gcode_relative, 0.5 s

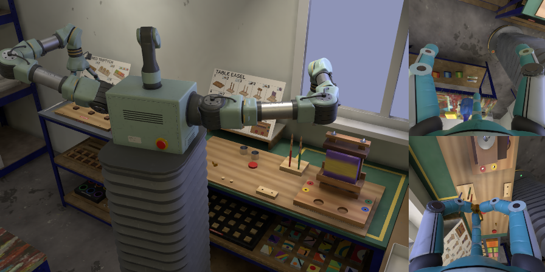R 406 -538 322, 0 0 -100, -58 81 0, 10, tips 0 -14 132, 12 7 133, -10 5 132. L 243 459 441, 0 0 -100, 48 -88 0, 142, tips 0 82 147, 71 -41 147, -71 -41 147. Base. Camera -1136 -600 1131, 81 29 -50, 32 -95 -3

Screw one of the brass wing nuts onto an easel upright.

T1 G91 G1 X-35.9 Y-44.8 Z2.3 A0.1 B0.0 C17.6 S0.0
T2 G91 G1 X0.0 Y-0.3 Z0.1
